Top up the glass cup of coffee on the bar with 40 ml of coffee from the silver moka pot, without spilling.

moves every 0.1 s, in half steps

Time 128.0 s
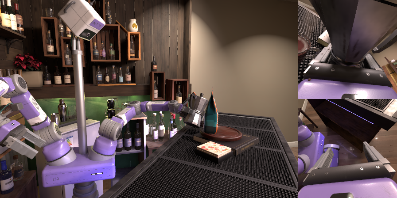C509 R402565396570568522532497405094e340512454 L573561504552509415428450452084e472564580

hold
hold
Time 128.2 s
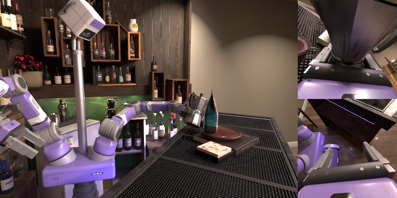C509 R402565396570568522532497405094e340512454 L573561504552509415428450452084e472564580

hold
hold
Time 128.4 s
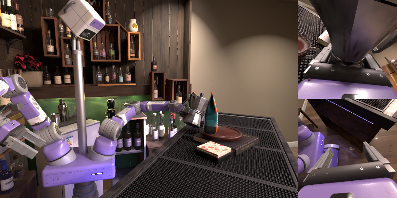C509 R402565396570568522532497405094e340512454 L573561504552509415428450452084e472564580

hold
hold
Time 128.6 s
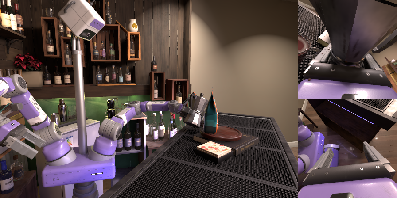C509 R402565396570568522532497405094e340512454 L573561504552509415428450452084e472564580

hold
L489492486505498495500
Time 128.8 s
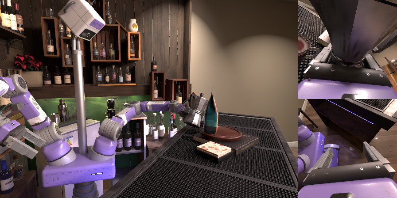C509 R402565396570568522532497405094e340512454 L573561504552509415428450451084e472564580

L479488471509494490500
L466484453512492486500
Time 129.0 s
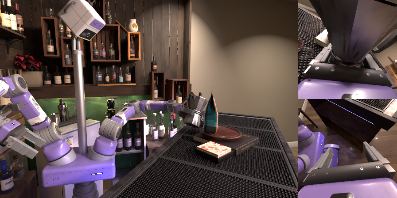C509 R402565396570568522532497405094e340512454 L570560500555510417428455447084e471562580

L458482442515492483500
L451480427517490483500
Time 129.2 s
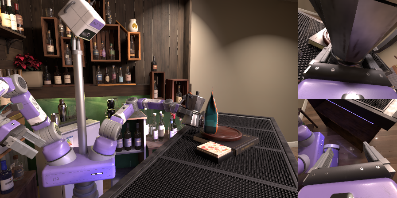C509 R402565396570568522532497405094e340512454 L565559493558511419427463442084e468557580

L450478419517488481500
L451478413517488483500
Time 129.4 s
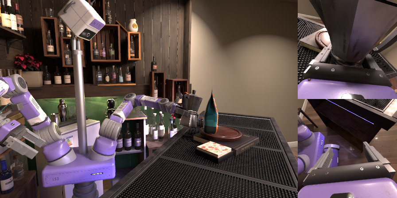C509 R402565396570568522532497405094e340512454 L560557483563512423428472437084e466550578

L455480412518488485500
L463482409516486485500
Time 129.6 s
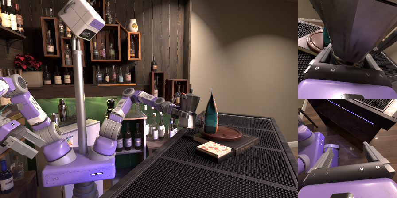C509 R402565396570568522532497405094e340512454 L556555476566514426429478433084e465540572

L468484406514486488500
L478486404514484489500e504396390
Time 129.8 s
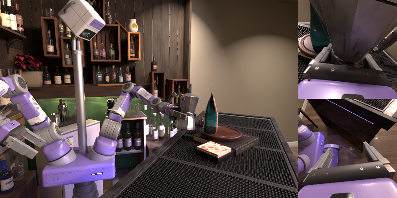C509 R402565396570568521532497405094e340512454 L552554463571515432433487427084e465529563

L488488403513482490500e505404373
L502490402511482492500e514424366
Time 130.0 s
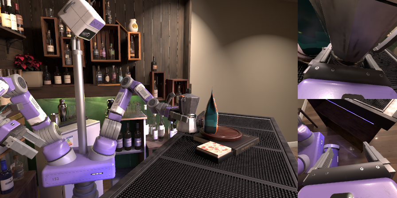C509 R402565396570568521532497405094e340512454 L551553452577516438438493422084e466518550

L517492404509482492500e520444365
L538496411507480495500
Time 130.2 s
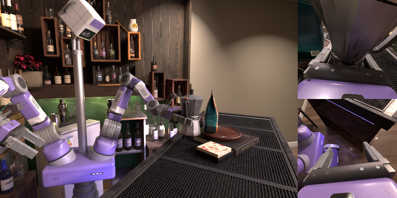C509 R402565396570568521532497405094e340512454 L554553442581516444443497418084e468512535

L553498418505478495500
L565500430503478495500
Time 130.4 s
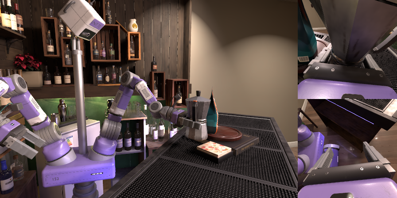C509 R402565396570568521532497405094e340512454 L561554433586516451451499413084e471509519

L569502442502478498500
L562504459500478498500
